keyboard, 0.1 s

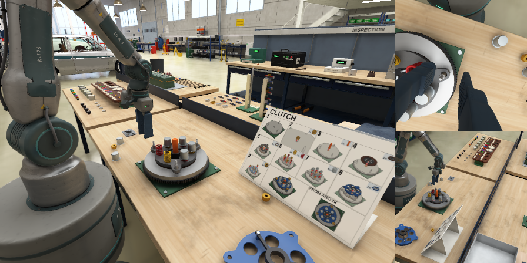R -229 355 769, -4 100 -4, -60 1 80, 45. Base. Camera 494, 0 42 91, 100 1 0

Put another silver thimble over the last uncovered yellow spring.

> a22 f8 w4
